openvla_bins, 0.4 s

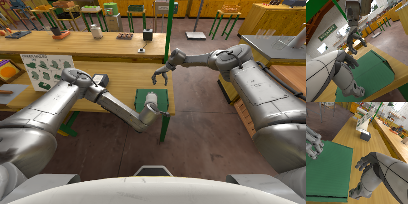R 55 -144 795, 4 75 66, -94 -20 28, 70, tips 12 8 134, 25 94 135, 7 94 135, -11 94 131. L 4 11 690, 1 30 96, -1 96 -30, 69, tips 12 -8 134, 25 -93 136, 6 -94 135, -12 -94 131. Base. Head 0 52. Camera 1462, 0 -62 -79

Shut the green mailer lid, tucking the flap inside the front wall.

120 139 143 128 137 121 171 128 128 128 128 128 128 128 128 128 128 128 128 128 128 128 128 128 128 173 128 128 128 128 128 128 128 128 128 128 128 128 128 128 128 128 128
